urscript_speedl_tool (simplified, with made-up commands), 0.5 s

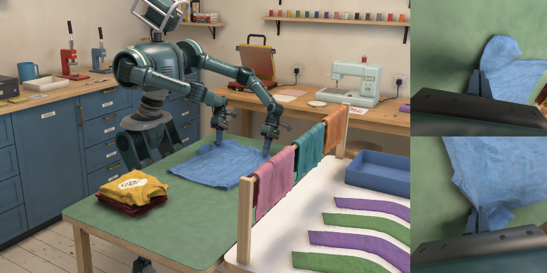R 72 722 1960, -4 87 -50, -45 -46 -77, 2. L 284 723 1832, -22 90 -37, -57 -43 -70, 2. Base. Camera 1534, 0 33 94, 100 0 0

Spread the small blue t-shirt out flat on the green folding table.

right: speedl(in_tool([-0.009, -0.003, -0.001, 0.01, -0.01, 0.05]), a=5)
right: rq_move(254)
left: speedl(in_tool([0.007, -0.004, 0.001, 0.00, 0.00, -0.05]), a=5)
left: rq_move(254)
set_base([0.000, 0.000, 0.000])
